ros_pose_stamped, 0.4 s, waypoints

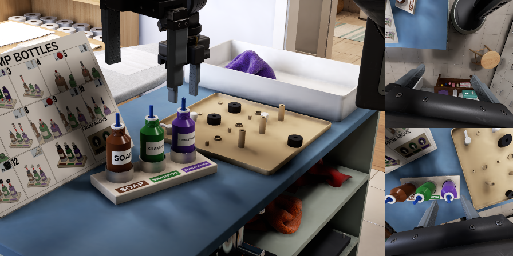R 512 -127 180, 0 0 -100, -40 -92 0, 53. L 389 359 404, 0 0 -100, -91 42 0, 110. Base. Camera 80 1046 650, 30 -86 -40, -94 -34 3
right_pose: {position: {x: 0.5116, y: -0.1269, z: 0.1804}, orientation: {x: 0.979, y: -0.205, z: 0.000, w: 0.000}}
right_gripper: {position: 0.0527}
left_pose: {position: {x: 0.3894, y: 0.3590, z: 0.4045}, orientation: {x: -0.538, y: 0.843, z: -0.001, w: 0.002}}
left_gripper: {position: 0.1100}
base: {forward: 0.0000, left: 0.0000, turn_left: 0.000}

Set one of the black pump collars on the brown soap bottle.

right_pose: {position: {x: 0.5136, y: -0.1974, z: 0.1945}, orientation: {x: 0.992, y: -0.124, z: 0.001, w: 0.001}}
left_pose: {position: {x: 0.3889, y: 0.3589, z: 0.4046}, orientation: {x: -0.537, y: 0.843, z: -0.001, w: 0.002}}
